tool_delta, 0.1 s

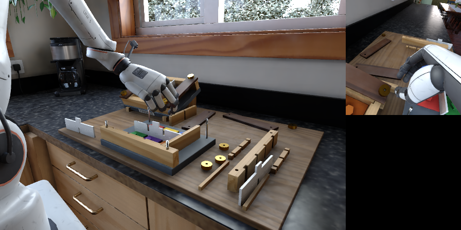R -28 242 782, 34 87 35, 76 -4 -65, 22, tips 21 45 177, 34 88 178, 9 88 177, -14 57 94, -30 55 85. Base. Camera 334, -1 33 94, 100 3 0

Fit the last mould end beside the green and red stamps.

R501499505500500500501t500500500r500500500l500500500 B500500500
